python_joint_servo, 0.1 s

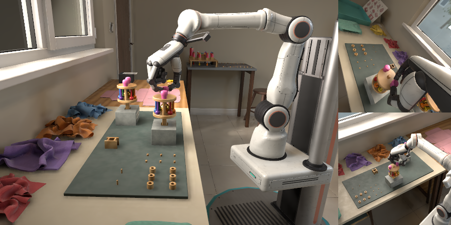R joints 11 -14 106 3 67 -55, 534 -7 188, -1 0 -100, 95 32 -1, 8, tips 24 44 154, 26 86 156, 9 61 101, -14 57 90, -30 57 81. Torso joints 244. Base. Camera 745 937 410, -23 -93 -30, -97 23 1
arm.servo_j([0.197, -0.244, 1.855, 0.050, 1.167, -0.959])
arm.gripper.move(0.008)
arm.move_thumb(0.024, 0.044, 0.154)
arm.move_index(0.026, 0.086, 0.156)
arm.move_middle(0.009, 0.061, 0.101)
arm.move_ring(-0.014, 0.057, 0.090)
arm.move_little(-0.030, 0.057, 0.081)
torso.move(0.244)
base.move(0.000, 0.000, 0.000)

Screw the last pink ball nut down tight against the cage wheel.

arm.servo_j([0.109, -0.302, 1.904, -0.154, 1.063, -0.509])
arm.gripper.move(0.000)
arm.move_thumb(0.025, 0.049, 0.153)
arm.move_index(0.026, 0.081, 0.154)
arm.move_middle(0.009, 0.061, 0.096)
arm.move_ring(-0.014, 0.057, 0.086)
arm.move_little(-0.030, 0.058, 0.078)
